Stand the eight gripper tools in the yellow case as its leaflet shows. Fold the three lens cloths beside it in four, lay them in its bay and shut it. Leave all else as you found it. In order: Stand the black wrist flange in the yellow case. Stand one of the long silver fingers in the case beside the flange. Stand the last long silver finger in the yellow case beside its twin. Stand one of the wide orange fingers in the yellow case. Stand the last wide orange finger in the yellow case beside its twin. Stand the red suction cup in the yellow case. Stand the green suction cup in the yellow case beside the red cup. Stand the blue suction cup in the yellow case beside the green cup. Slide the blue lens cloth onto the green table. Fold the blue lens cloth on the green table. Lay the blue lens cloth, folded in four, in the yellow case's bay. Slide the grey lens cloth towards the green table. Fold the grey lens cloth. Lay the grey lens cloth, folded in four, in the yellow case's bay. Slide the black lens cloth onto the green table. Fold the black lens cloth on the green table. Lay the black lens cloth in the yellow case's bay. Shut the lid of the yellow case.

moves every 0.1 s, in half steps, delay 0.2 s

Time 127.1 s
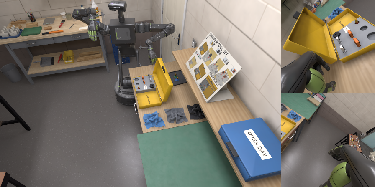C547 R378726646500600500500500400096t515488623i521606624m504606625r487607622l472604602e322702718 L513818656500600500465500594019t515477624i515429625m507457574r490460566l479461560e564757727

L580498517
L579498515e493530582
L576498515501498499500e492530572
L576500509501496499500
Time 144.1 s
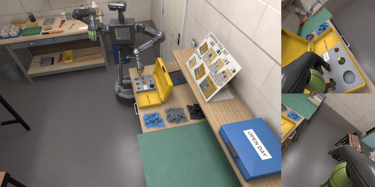C547 R378726646500600500500500400096t515488623i521606624m504606625r487607622l472604602e322702719 L475822622500600500470500596019t515477624i516429625m506457574r490460566l479461560e537751678

L519490577501498501500e531498531
L523490575501498499500e532498533
L529490572501498499500e535498539
L540494567501496501500e543506553
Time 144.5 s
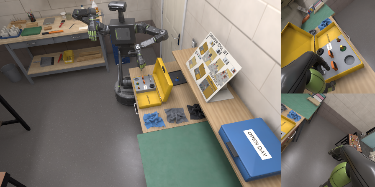C547 R378726646500600500500500400096t515488623i521606624m504606625r487607622l472604602e322702719 L480819639500600499469501595019t515477624i516429625m506457574r490460566l479461560e545750686

L556494554e549508570
L569496539500496500500e558508586
L577498525500496503500e555510600
L579498518500496503500e545518604
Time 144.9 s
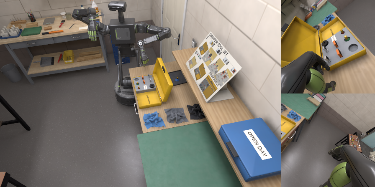C547 R378726646500600500500500400096t515488623i521606624m504606625r487607622l472604602e322702719 L490818652499600500467500594019t515477624i516429625m506457574r490460566l479461560e555752701

L578498517499496501500e538522605
L576500518499496501500e528524606
L579498518499496501500
L580498517499496501500
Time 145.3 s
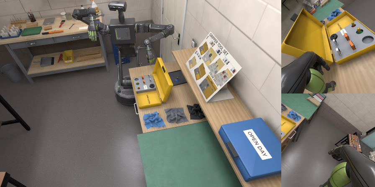C547 R378726646500600500500500400096t515488623i521606624m504606625r487607622l472604602e322702718 L507818656497600499464500593019t515477624i516429625m506457574r490460566l479461560e564756724

L576498515499496501500
L576498515500496503500
L579498515e493524585
L580498514499496501500
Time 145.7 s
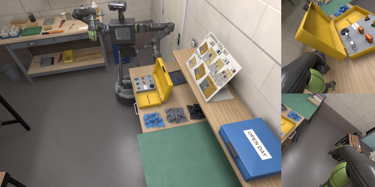C547 R378726646500600500500500400096t515488623i521606624m504606625r487607622l472604602e322702718 L524818659496600498461500592019t515477624i516429625m506457574r490460566l479461560e565761745

L578500511499496501500
L576502501500494503500
L572504485500492503500
L567506468497490503500
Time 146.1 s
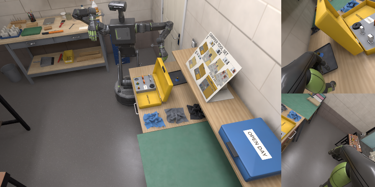C547 R378726647500600500500500400096t515488623i521606624m504606625r487607622l472604602e322702718 L542819661494600497459500591019t515477624i516429625m506457574r490460566l479461560e563764757

L560508455497488503500
L557510447497488503500
L554510444497488503500
L554510444499488501500
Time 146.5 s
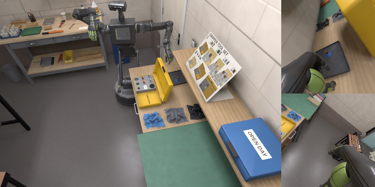C547 R378726647500600499500499400096t515488623i521606624m504606625r487607622l472604602e322702718 L557820654491600496452500588019t515477624i516429625m506457574r490460566l479461560e564762751

L553508445499488501500
L549510444497488503500
L546514441496488501500
L535520438497488500500
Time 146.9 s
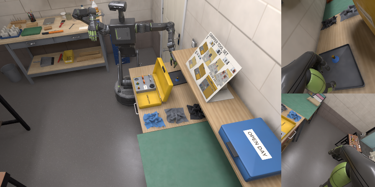C547 R378726646500600500500500400096t515488623i521606624m504606625r487607622l472604602e322702718 L569823641489599494444499583019t515477624i516429625m506457574r490460566l479461560e565759738

L522526434497490500500
Re500500500 L512528438499492499500e485488419
L506526446499492499500
L502518456499494499500
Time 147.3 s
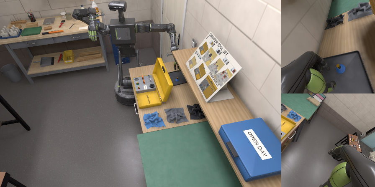C547 R378726646500600500500500400096t515488623i521606624m504606625r487607622l472604602e322702719 L576829627489599491438500578019t515477624i516429625m506457574r490460566l479461560e563757722

L500516472500496500500
L499506484
L499500496499498499500
hold
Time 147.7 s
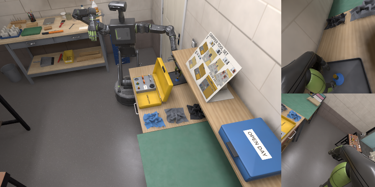C547 R378726646500600500500500400096t515488623i521606624m504606625r487607622l472604602e322702719 L577834618489599491435499576019t515477624i516429625m506457574r490460566l479461560e561757712

hold
hold
hold
hold
L496496501
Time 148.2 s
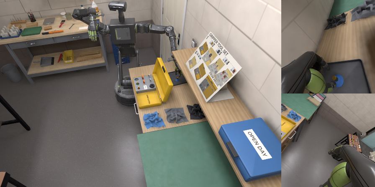C547 R378726646500600500500500400096t515488623i521606624m504606625r487607622l472604602e322702719 L577834618489599491434500576019t515477624i516429625m506457574r490460566l479461560e561757712

hold
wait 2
L499500501
L499506501
L499510501
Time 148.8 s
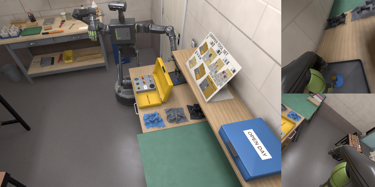C547 R378726646500600500500500400096t515488623i521606624m504606625r487607622l472604602e322702719 L577834618489599491434500576019t515477624i516429625m506457574r490460566l479461560e561757712

L499514501
L499518501
L499520501
L499518504
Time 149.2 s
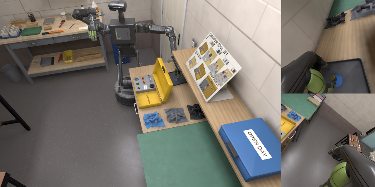C547 R378726646500600500500500400096t515488623i521606624m504606625r487607622l472604602e322702719 L577837618489599491434500576019t515477624i516429625m506457574r490460566l479461560e560758711

L497514503
L499510501
L499506501
L499502501
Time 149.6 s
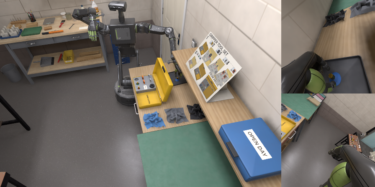C547 R378726646500600500500500400096t515488623i521606624m504606625r487607622l472604602e322702719 L577841618489599491435500576019t515477624i516429625m506457574r490460566l479461560e560759709

L499498501
hold
hold
Lt500496500i500504500
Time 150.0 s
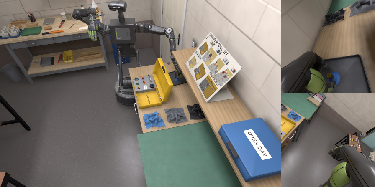C547 R378726646500600500500500400096t515488623i521606624m504606625r487607622l472604602e322702719 L577842618489599491434500576019t515477624i516429625m506457574r490460566l479461560e560759709

hold
Li499505500
Lt499497500i499505500
Lt499497500i500505500
Lt500497500i501506500
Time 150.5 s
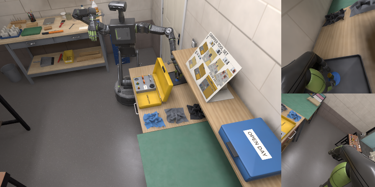C547 R378726646500600500500500400096t515488623i521606624m504606625r487607622l472604602e322702719 L577842618489599491434500576012t515473624i515435626m506457574r490460566l479461560e560759709

Lt500497500i501506500
Lt500497500i500506500
Lt500497500i500506500
Lt500497501i501506500
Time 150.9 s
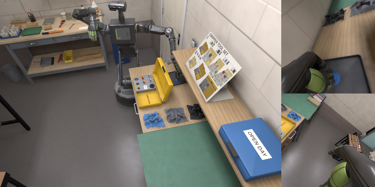C547 R378726646500600500500500400096t515488623i521606624m504606625r487607622l472604602e322702719 L577842618489599491434500576005t515469624i516442626m506457574r490460566l479461560e560759709

Lt500499500i500503499
Lt500495498i501507497m500500499r500500499l500499499
Lt501490496i502511495m500500497r500500497l501500497
Lt501488497i502511496l501500497
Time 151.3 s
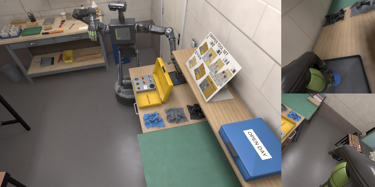C547 R378726646500600500500500400096t515488623i521606624m504606625r487607622l472604602e322702719 L577842618489599491434500576003t515469625i516444626m506456574r490460565l479461559e560759709

Lt501488497m500500497r500500497l501500497
Lm500500497r500500497l501500497
Li502511496m500500497r500500497
Lt501490497m500500497r500500497l500500498
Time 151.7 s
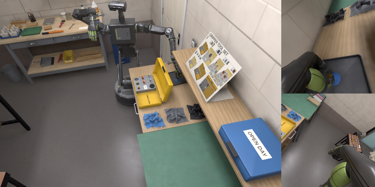C547 R378726646500600500500500400096t515488623i521606624m504606625r487607622l472604602e322702719 L577842618489599491434500576001t515467624i516445625m506456570r490460561l479461555e560759709

hold
Lm500500497r500499498l500499498
hold
L499490504m500500497r500499498
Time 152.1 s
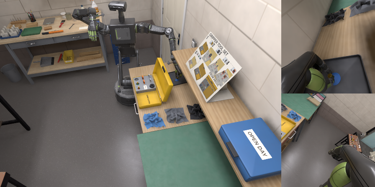C547 R378726646500600500500500400096t515488623i521606624m504606625r487607622l472604602e322702719 L577842618489599491434500576001t515467624i517445625m506456567r490460558l479461553e560759709

L499480504r499499499l500499499
L498466507500502500500
L498452510m500499498r499499499
L496442518500504500500
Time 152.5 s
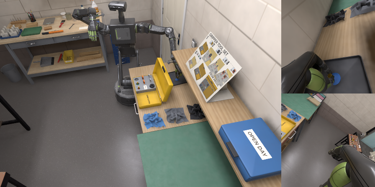C547 R378726646500600500500500400096t515488623i521606624m504606625r487607622l472604602e322702719 L577839618489599491435500576001t515466624i517445625m506456564r490459557l479459552e560758711

L487438532500506500500t502490497r500498499l500499499
L474448545500506500500
L463468556500508500500
L455482563500510500500
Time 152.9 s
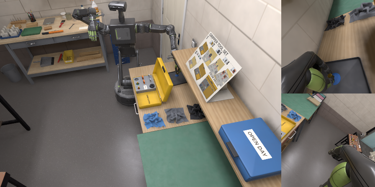C547 R378726646500600500500500400096t515488623i521606624m504606625r487607622l472604602e322702719 L574827624489599491438500578001t516466624i517445625m506455562r490457556l478458551e564757722

L453488566501512501500
L451488564501512501500
L453490563500512500500
L453490563500510500500e495520564
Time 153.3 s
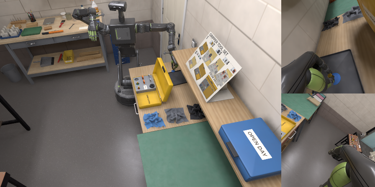C547 R378726646500600500500500400096t515488623i521606624m504606625r487607622l472604602e322702718 L565824638489599492444500583001t516466624i517445625m506455562r490457556l478458551e565759737

L454490564501510501500
L453488563501510501500
L450490563501512501500
L444490554500512500500
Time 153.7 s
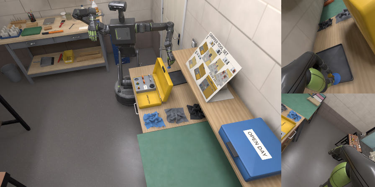C547 R378726646500600500500500400096t515488623i521606624m504606625r487607622l472604602e322702718 L555822652488599493450500587001t516466624i517445625m506455562r490457556l478458551e564763752

L434490542500510500500e491510531
L428494523501506501500e499504504
L424496502501504501500e506500475
L421498491
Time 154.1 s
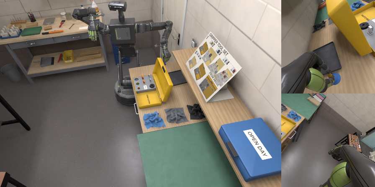C547 R378726647500600500500500400096t515488623i521606624m504606625r487607622l472604602e322702718 L541821661488599493457501590001t516466624i517445625m506455562r490457556l478458551e562765759

L421498485500504500500
L421498485
L420498486500504500500
L420498486
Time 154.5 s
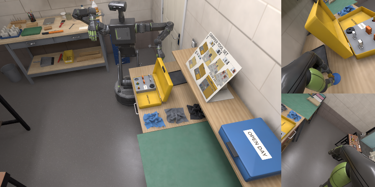C547 R378726646500600500500500400096t515488623i521606624m504606625r487607622l472604602e322702718 L524821658487599494459500591001t516466624i517445625m506455562r490457556l478458551e565762746

L421498485500502500500
L421498485501504501500
L421496485
L421496488500502500500e473470395
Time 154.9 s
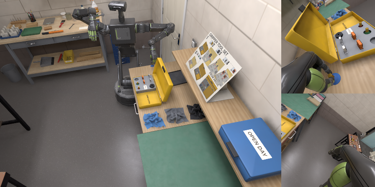C547 R378726646500600500500500400096t515488623i521606624m504606625r487607622l472604602e322702718 L507821655487599495461500592001t516466624i517445625m506455562r490457556l478458551e564757726

L421498488500504500500
L421498485
L421498485500502500500
L425498481500502500500
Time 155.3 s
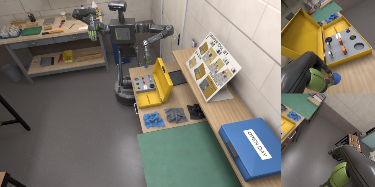C547 R378726646500600500500500400096t515488623i521606624m504606625r487607622l472604602e322702719 L490821652487599495463500593001t516466624i517445625m506455562r490457556l478458551e557752703

L432500471500504500500e444488423
L443504458
L451506447499504501500
L460506439
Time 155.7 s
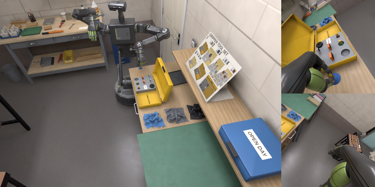C547 R378726646500600500500500400096t515488623i521606624m504606625r487607622l472604602e322702719 L475821645487599496465500594001t516466624i517445625m506455562r490457556l478458551e544750685

L467506435500502500500
L473512432500502500500e462502467
L478518432499504501500e459504470
L488524439
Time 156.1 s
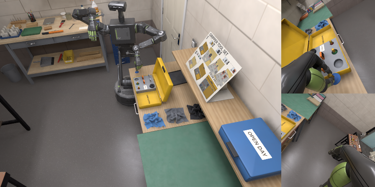C547 R378726646500600500500500400096t515488623i521606624m504606625r487607622l472604602e322702719 L467824630487599496467499594001t516466624i517445625m506455562r490457556l478458551e535751677

L501528449
L508526462
L507520476
L506512486
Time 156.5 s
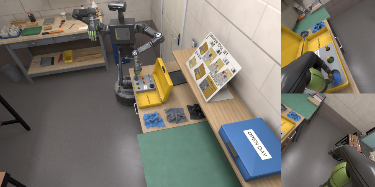C547 R378726646500600500500500400096t515488623i521606624m504606625r487607622l472604602e322702719 L466830618486599496468499595001t516466624i517445625m506455562r490457556l478458551e531754673

L503504494499500499500
hold
hold
hold
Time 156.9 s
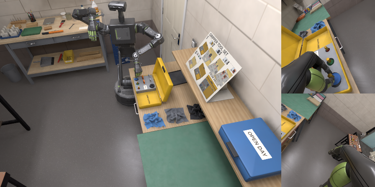C547 R378726646500600500500500400096t515488623i521606624m504606625r487607622l472604602e322702719 L466832616487599496468500595001t516466624i517445625m506455562r490457556l478458551e530755672

hold
hold
L503498503
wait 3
L501500501
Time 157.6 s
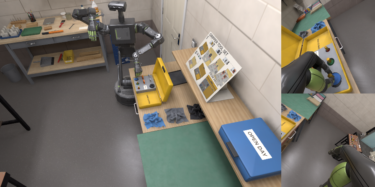C547 R378726646500600500500500400096t515488623i521606624m504606625r487607622l472604602e322702719 L467832616487599496468500595001t516466624i517445625m506455562r490457556l478458551e530755673

L503500503
L504502501
L504504501
L503506503
L500508503
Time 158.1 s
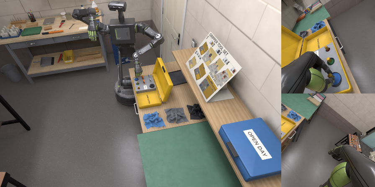C547 R378726646500600500500500400096t515488623i521606624m504606625r487607622l472604602e322702719 L467833616487599496468500595001t516466624i517445625m506455562r490457556l478458551e531756673

L500508503
L501508501
L501508501t502490497i501509497
L500508503
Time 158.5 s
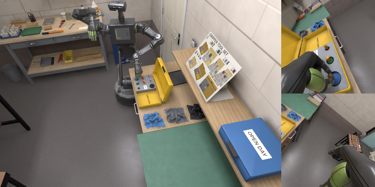C547 R378726646500600500500500400096t515488623i521606624m504606625r487607622l472604602e322702719 L467835616487599496468500595001t516466624i517445625m506455562r490457556l478458551e530757673

L501508501
L500506500
hold
L501502501
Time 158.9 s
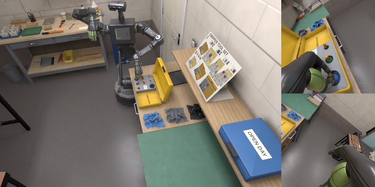C547 R378726646500600500500500400096t515488623i521606624m504606625r487607622l472604602e322702719 L467837616487599496468500595001t517466624i516445626m506455562r490457556l478458551e530758672

hold
L501502501
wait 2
Lt500495498i500505498
Lt500499500i500500501
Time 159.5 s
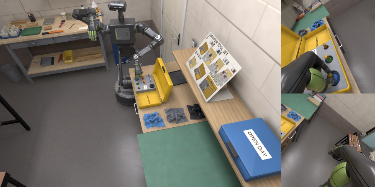C547 R378726646500600500500500400096t515488623i521606624m504606625r487607622l472604602e322702719 L467837616487599495468500595001t517466624i516445625m506455562r490457556l478458551e530759672

Lt500502500i500498500
Lt500504500i500496499
Lt500511500i499486499m500500502r500501502l500501501
Lt499512500i499484499m500503504r500503503l501503503
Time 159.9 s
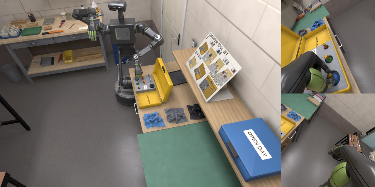C547 R378726646500600500500500400096t515488623i521606624m504606625r487607622l472604602e322702719 L467838616487599496468500595005t516469624i516443626m506455562r490457556l478458551e530759672

Lt499505500i499490500m500500505r500501505l500501504
Lm500500506r500501503l500501503
Lm500500506r500500502l500499504
Lm500500502r500500502l501501504
